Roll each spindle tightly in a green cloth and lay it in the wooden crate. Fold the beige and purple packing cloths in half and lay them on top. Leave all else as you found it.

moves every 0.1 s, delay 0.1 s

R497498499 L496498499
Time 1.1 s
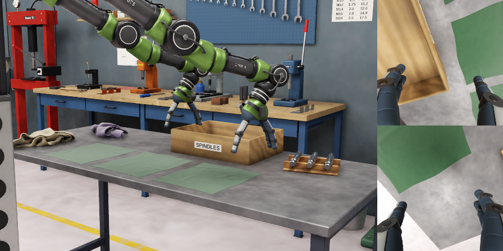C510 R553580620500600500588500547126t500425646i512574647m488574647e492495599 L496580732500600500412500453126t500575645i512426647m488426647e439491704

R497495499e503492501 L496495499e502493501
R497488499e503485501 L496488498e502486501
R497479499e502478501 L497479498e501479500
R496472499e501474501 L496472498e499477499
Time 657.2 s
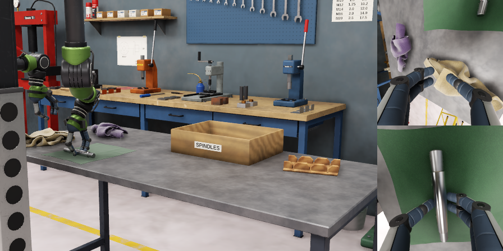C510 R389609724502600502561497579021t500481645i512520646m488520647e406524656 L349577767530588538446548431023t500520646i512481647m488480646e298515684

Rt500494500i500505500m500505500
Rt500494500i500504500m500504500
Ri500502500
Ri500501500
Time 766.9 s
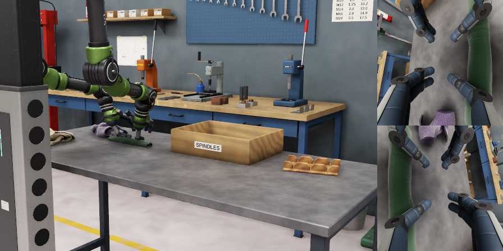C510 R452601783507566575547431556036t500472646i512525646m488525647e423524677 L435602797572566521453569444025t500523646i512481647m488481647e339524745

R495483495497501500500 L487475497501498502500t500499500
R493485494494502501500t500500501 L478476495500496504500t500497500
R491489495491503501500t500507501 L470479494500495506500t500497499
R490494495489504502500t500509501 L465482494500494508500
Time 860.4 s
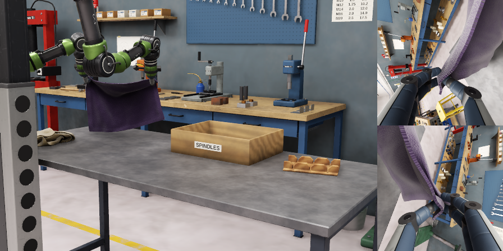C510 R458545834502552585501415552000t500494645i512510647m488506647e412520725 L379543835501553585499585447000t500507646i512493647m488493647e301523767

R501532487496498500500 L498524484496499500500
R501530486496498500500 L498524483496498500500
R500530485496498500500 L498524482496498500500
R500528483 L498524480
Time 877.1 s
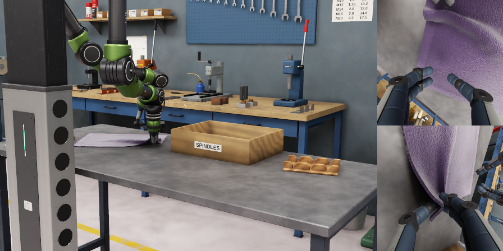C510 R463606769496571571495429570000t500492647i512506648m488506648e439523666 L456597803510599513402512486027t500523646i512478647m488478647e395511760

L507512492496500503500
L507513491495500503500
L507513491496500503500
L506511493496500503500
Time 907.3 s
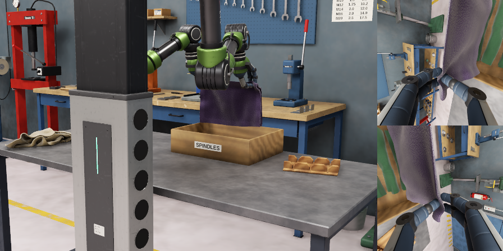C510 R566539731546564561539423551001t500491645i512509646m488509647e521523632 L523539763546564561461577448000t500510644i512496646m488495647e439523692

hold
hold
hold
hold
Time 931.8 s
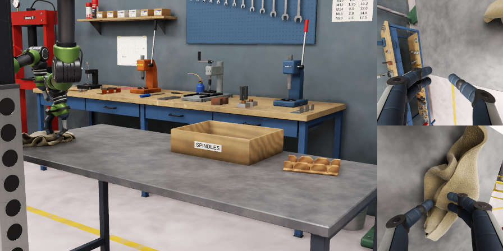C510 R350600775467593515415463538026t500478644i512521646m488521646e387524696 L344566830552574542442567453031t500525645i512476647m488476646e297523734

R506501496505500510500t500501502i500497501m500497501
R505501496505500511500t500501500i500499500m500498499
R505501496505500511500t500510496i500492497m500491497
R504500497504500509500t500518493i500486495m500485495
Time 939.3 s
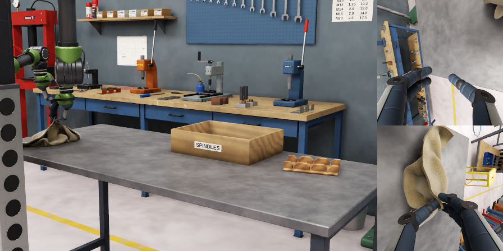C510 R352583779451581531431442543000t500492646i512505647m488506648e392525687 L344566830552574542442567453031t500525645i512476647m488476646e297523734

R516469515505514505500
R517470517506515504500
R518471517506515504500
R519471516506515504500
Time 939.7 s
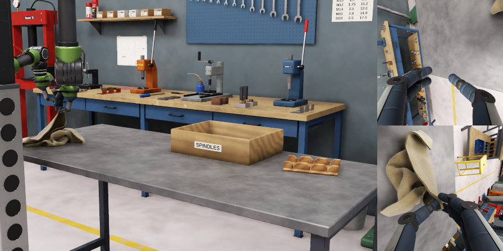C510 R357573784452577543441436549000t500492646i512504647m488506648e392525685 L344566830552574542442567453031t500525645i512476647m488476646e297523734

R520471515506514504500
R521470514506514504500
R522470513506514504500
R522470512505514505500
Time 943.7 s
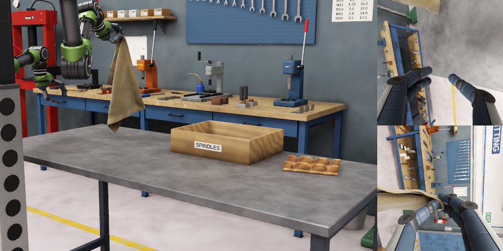C510 R420489820547514587507401512000t500493645i512504647m488505648e393522709 L344565830552574542442567453031t500525645i512476647m488476646e297523734

hold
hold
hold
hold
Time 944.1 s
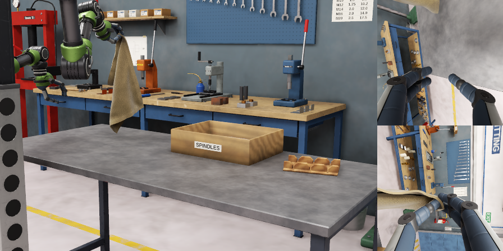C510 R420489820547514587507401512000t500493645i512504647m488505648e393522709 L344565830552574542442567453031t500525645i512476647m488476646e297523734

hold
hold
hold
hold
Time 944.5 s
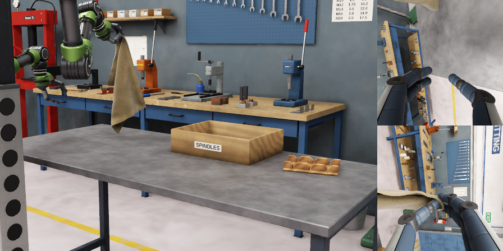C510 R420489820547514587507401512000t500493645i512504647m488505648e393522709 L344565830552574542442567453031t500525645i512476647m488476646e297523734

hold
hold
hold
hold
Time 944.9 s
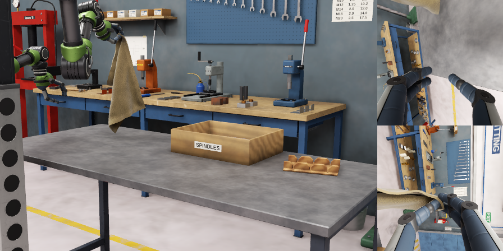C510 R420489820547514587507401512000t500493645i512504647m488505648e393522709 L344565830552574542442567453031t500525645i512476647m488476646e297523734

hold
hold
hold
hold
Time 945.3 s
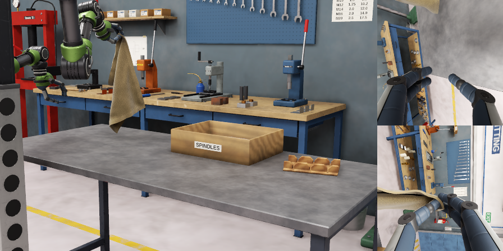C510 R420489820547514587507401512000t500493645i512504647m488505648e393522709 L344565830552574542442567453031t500525645i512476647m488476646e297523734

hold
hold
hold
hold
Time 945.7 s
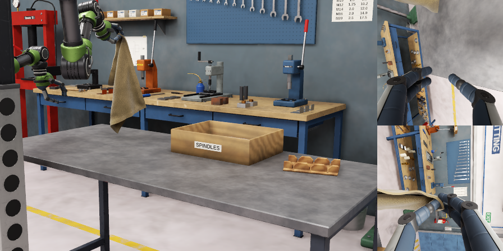C510 R420489820547514587507401512000t500493645i512504647m488505648e393522709 L344565830552574542442567453031t500525645i512476647m488476646e297523734

hold
hold
hold
hold
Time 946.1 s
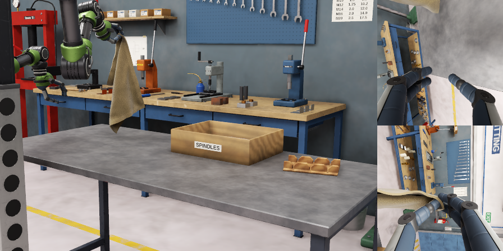C510 R420489820547514587507401512000t500493645i512504647m488505648e393522709 L344565830552574542442567453031t500525645i512476647m488476646e297523734

hold
hold
hold
hold
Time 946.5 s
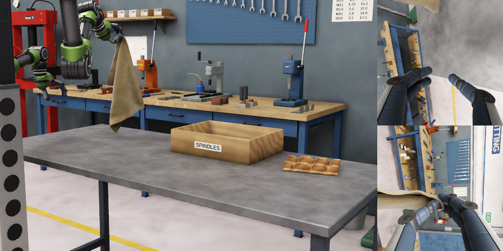C510 R420489820547514587507401512000t500493645i512504647m488505648e393522709 L344565830552574542442567453031t500525645i512476647m488476646e297523734

hold
hold
hold
hold
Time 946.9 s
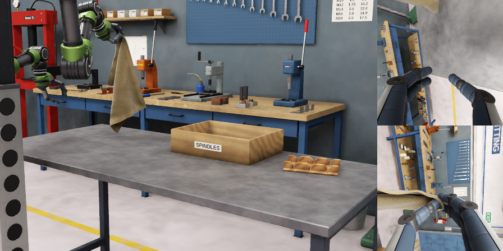C510 R420489820547514587507401512000t500493645i512504647m488505648e393522709 L344565830552574542442567453031t500525645i512476647m488476646e297523734

hold
hold
hold
hold
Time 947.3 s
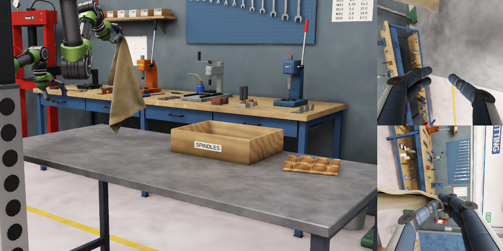C510 R420489820547514587507401512000t500493645i512504647m488505648e393522709 L344565830552574542442567453031t500525645i512476647m488476646e297523734

hold
hold
hold
hold
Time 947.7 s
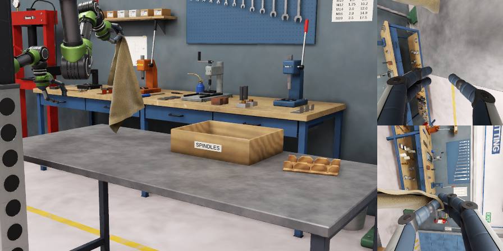C510 R420489820547514587507401512000t500493645i512504647m488505648e393522709 L344565830552574542442567453031t500525645i512476647m488476646e297523734

hold
hold
hold
hold
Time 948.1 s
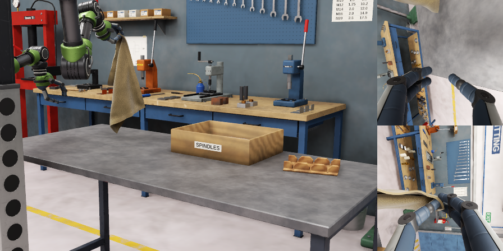C510 R420489820547514587507401512000t500493645i512504647m488505648e393522709 L344565830552574542442567453031t500525645i512476647m488476646e297523734

hold
hold
hold
hold
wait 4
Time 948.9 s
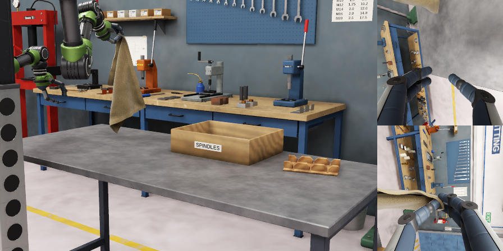C510 R420489820547514587507401512000t500493645i512504647m488505648e393522709 L344565830552574542442567453031t500525645i512476647m488476646e297523734

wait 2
R500500500500499500500 L503499498499499498500t500504500i500496500m500496500
R501502501499497500500 L506498497498498496500t500512500i500488500m500488500
R502503504498495500500 L510497495497497493500t500514500i500486500m500486500
R502505505497493500500 L513495494496496491500
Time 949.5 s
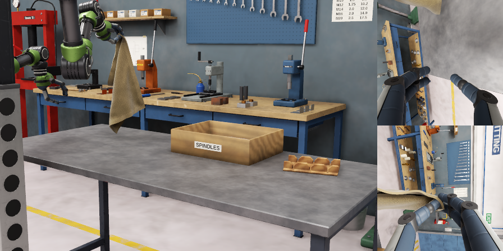C510 R420490820546514588506401513000t500493645i512504647m488505648e393522709 L345565830553574542444568452039t500529646i512473647m488472646e297523734

R502506507497492501500 L515494492495495488500t500505500
R503506507496491501500 L517493492494494487500
R503506508496490501500 L518492491493494486500
R503505508497490501500 L518491491492494486500
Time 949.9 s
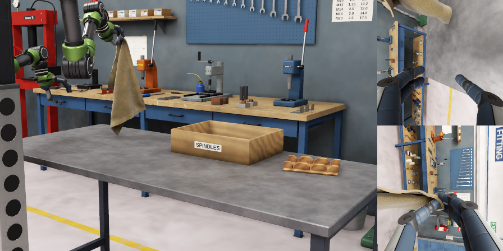C510 R421492823537518591506402518000t500493645i512504647m488505648e394521710 L350563828560569541456571445059t500539646i512462647m488462646e297523733

R503505507497490501500 L518490491491494486500
R503505506497490501500 L517490491491494486500
R503504505498489501500 L517489491491494486500
R503503505498489501500 L516488491491494486500
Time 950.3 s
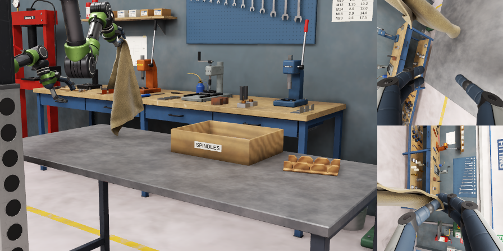C510 R421494825528522594505402521000t500493645i512504647m488505648e396521712 L356561826567563539470571437059t500539646i512462647m488462646e298523733

R503502505499489501500 L516487491491495486500
R503502504499489501500 L515487491491495486500
R503501503499489501500 L514487491490495486500
R503501503499489501500 L514486491490495486500
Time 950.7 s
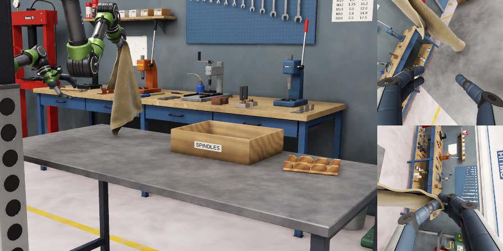C510 R422495828515524596503403524000t500493645i512504647m488505648e399520714 L362556823574555538487567427059t500539646i512462647m488462646e298523733

R504500502500489501500 L514486491490495487500
R504500502500489502500 L515486492490496487500
R504498500501489502500 L516487492489496487500
R504497500501489501500 L517488493488497487500
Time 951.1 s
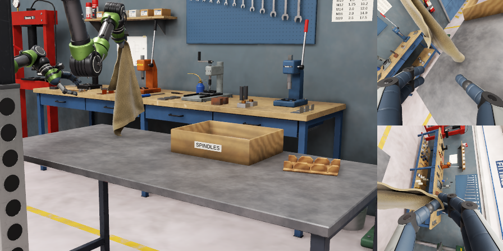C510 R423496829502524597501403524000t500493645i512504647m488505648e401519715 L367552820580548536500559419059t500539646i512462647m488462646e298523732

R504497499502489501500 L518489494488497487500
R504496499502490501500 L519490495488497488500
R504496498502490501500 L519490496488497488500
R505495498502490501500 L519490496488498488500
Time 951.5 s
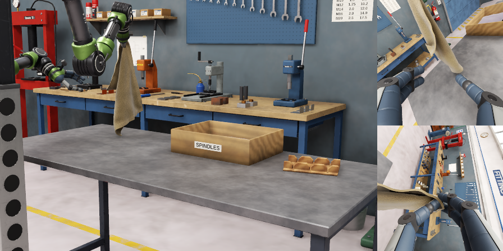C510 R424495829490523597500403523000t500493645i512504647m488505648e404519716 L373548819585542533511547412059t500539646i512462647m488462646e298523733

R505494497503489501500 L518490496487498488500
R506493496504489501500 L517490496487498489500
R506493495504489500500 L516490496486498489500
R506493494504490500500 L516489496486499489500
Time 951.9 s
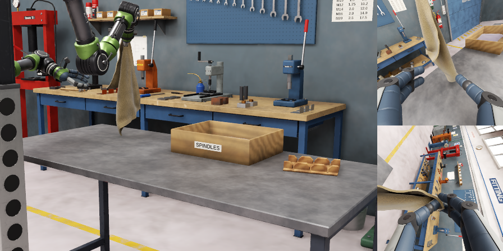C510 R426493829478519596498402519000t500493645i512504647m488505648e407518717 L379545818589535530519531407059t500539646i512462647m488462646e298523736

R506492494504490500500 L515489496486499489500
R506491494505490501500 L514489496486499490500
R506491493505491501500 L512490496487499491500
R506492493505492500500 L511491497488499492500
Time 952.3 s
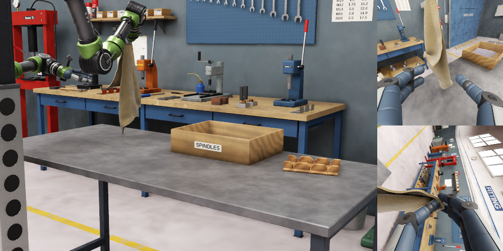C510 R428491827468515593496401514000t500493645i512504647m488505648e410517718 L384542817592529526523514404059t500539646i512462647m488462646e298524738

R505493493504494500500 L509492498490500493500
R504494495503495500500 L506493498493500495500
L503495498495500497500
L501497498498500498500
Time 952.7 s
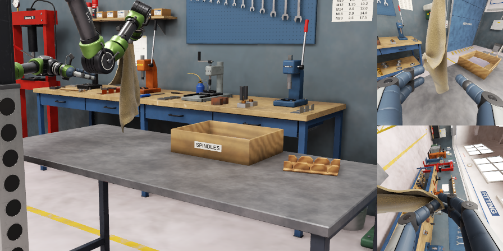C510 R429489826462511592496401510000t500493645i512504647m488505648e413516718 L387539816594525523524502403059t500539646i512462647m488462646e299524740

L500499499
hold
hold
hold
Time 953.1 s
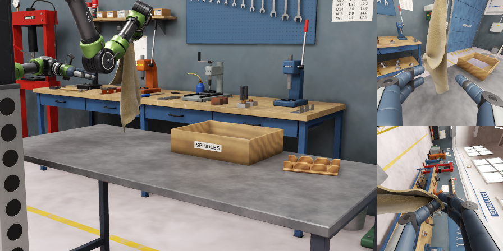C510 R429488825460511591496401510000t500493645i512504647m488505648e413516718 L387539816594524523524500403059t500539646i512462647m488462646e299524740

hold
hold
hold
hold
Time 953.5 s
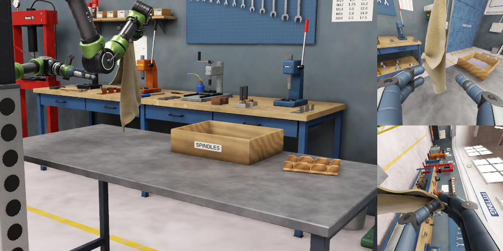C510 R429488825460511591496401510000t500493645i512504647m488505648e413516718 L387539816594524523524500403059t500539646i512462647m488462646e299524740

hold
hold
hold
hold
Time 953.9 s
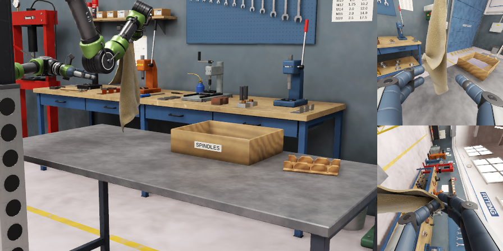C510 R429488825460511591496401510000t500493645i512504647m488505648e413516718 L387539816594524523524500403059t500539646i512462647m488462646e299524740

hold
hold
hold
hold
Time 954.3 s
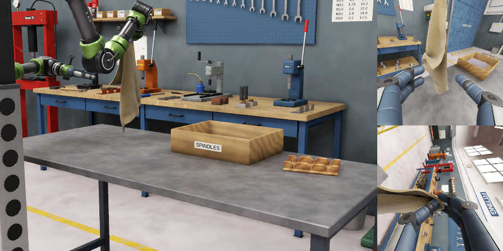C510 R429488825460511591496401510000t500493645i512504647m488505648e413516718 L387539816594524523524500403059t500539646i512462647m488462646e299524740

hold
hold
hold
hold
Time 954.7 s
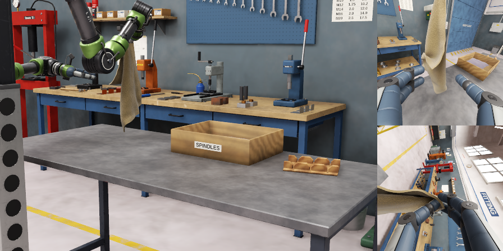C510 R429488825460511591496401510000t500493645i512504647m488505648e413516718 L387539816594524523524500403059t500539646i512462647m488462646e299524740

hold
hold
hold
hold
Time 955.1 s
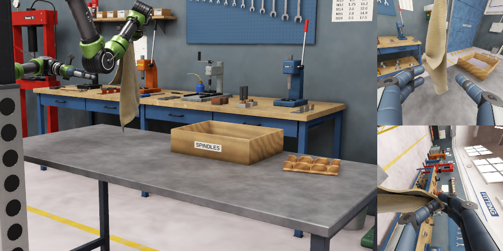C510 R429488825460511591496401510000t500493645i512504647m488505648e413516718 L387539816594524523524500403059t500539646i512462647m488462646e299524740

hold
hold
hold
hold
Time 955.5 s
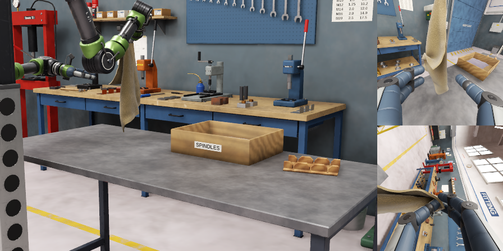C510 R429488825460511591496401510000t500493645i512504647m488505648e413516718 L387539816594524523524500403059t500539646i512462647m488462646e299524740

hold
hold
hold
hold
hold
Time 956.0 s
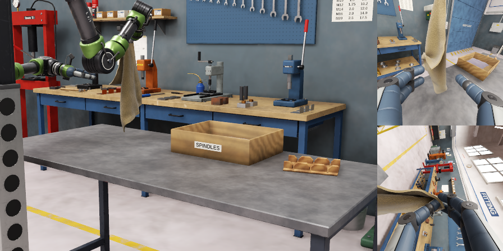C510 R429488825460511591496401510000t500493645i512504647m488505648e413516718 L387539816594524523524500403059t500539646i512462647m488462646e299524740

hold
hold
hold
hold
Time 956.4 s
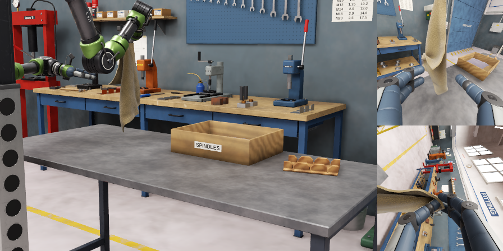C510 R429488825460511591496401510000t500493645i512504647m488505648e413516718 L387539816594524523524500403059t500539646i512462647m488462646e299524740

hold
hold
L501499499502500501500t500495500i500505500m500508500
L502500499504499502500m500510500
L504500499508499504500t500495500i500505500m500505500
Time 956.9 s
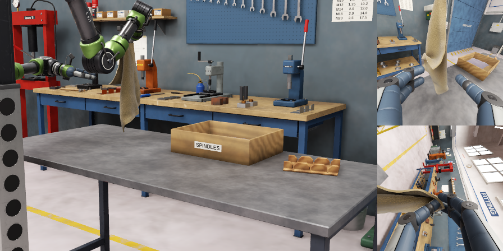C510 R429488825460511591496401510000t500493645i512504647m488505648e413516718 L387539816594524523524500403058t500538646i512463647m488463646e299524740

L505501499510498505500t500495500i500505500m500505500
L507501500513498506500t500495500i500505500
L508502500514498507500t500499500i500501500m500500501
L508502500515498507500t500494498i500504499m500504499
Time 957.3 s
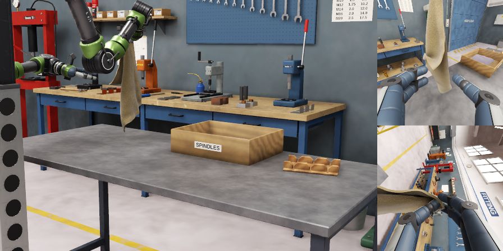C510 R429488825460511591496401510000t500493645i512504647m488505648e413516718 L389540816593526527525511404045t500532646i512469647m488471646e298524739

L508502500515497507500t500498500i500502500m500501500
L508502500515497507500t500493499i500505499m500505499
L509502500515497507500t500488497i500510498m500510498
L508502500515498508500t500501500i500500501m500499500
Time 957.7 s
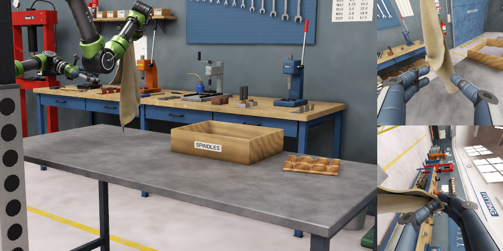C510 R429488825460511591496401510000t500493645i512504647m488505648e413516718 L392540817590528533526527407039t500528645i512471646m488472646e296524738

L509502500515498508500t500505501i500498501m500497501
L508502500515498508500
L509502501516498507500
L508502501516498507500
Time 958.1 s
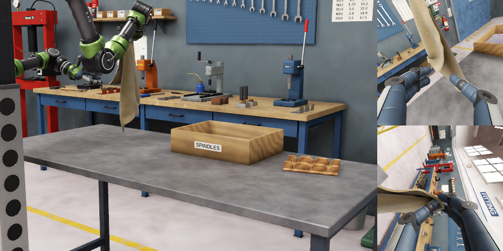C510 R429488825460511591496401510000t500493645i512504647m488505648e413516718 L395541818586530541525546415037t500528645i512473647m488473646e295523738

L508502501516497507500
L508502500515497507500
L509502501514497507500
L512503503511498506500
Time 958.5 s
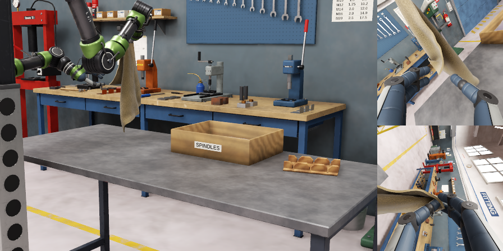C510 R429488825460511591496401510000t500493645i512504647m488505648e413516718 L397542818583529548523561424039t500529645i512473647m488473647e293523738

L515505507508499504500
L519506510
L521507512
L521506512
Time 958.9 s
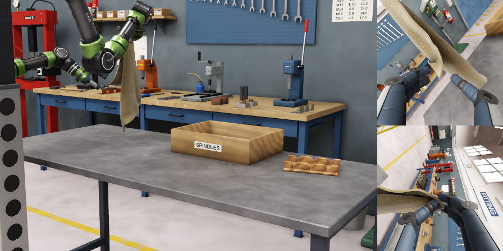C510 R429488825460511591496401510000t500493645i512504647m488505648e413516718 L401544820580528553520571432039t500529645i512473647m488473647e294524741

L519506512
L515505510
L511504507
hold
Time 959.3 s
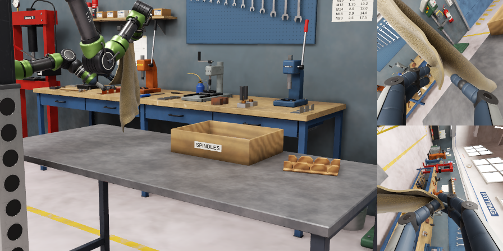C510 R430488826460511591496401510000t500493645i512504647m488505648e413516718 L409546825580527553520571433039t500529645i512473647m488473647e299524746

hold
L500499500
hold
hold
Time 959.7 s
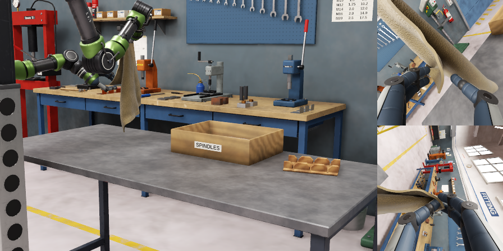C510 R429488825460511591496401510000t500493645i512504647m488505648e413516718 L411547826580527553520571433039t500529645i512473647m488473647e300525748

hold
Lt500496500i500504500m500504500
Li500505500m500505500
Lt500496500i500505500m500505500
Lt500496500i500505500m500505500
Lt500496500i500505500m500505500
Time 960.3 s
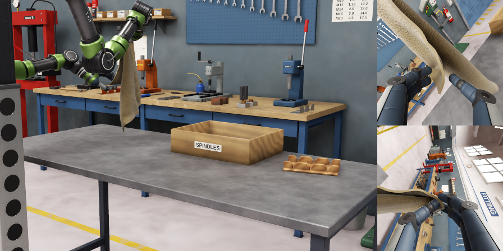C510 R429488825460511591496401510000t500493645i512504647m488505648e413516718 L411547826580528553520571433030t500525645i512477647m488477647e300525748

Lt500496500i500505500m500505500
Lt500496500i500505500m500505500
Lt500496500i500505500m500505500
Lt500496500i500505500m500505500
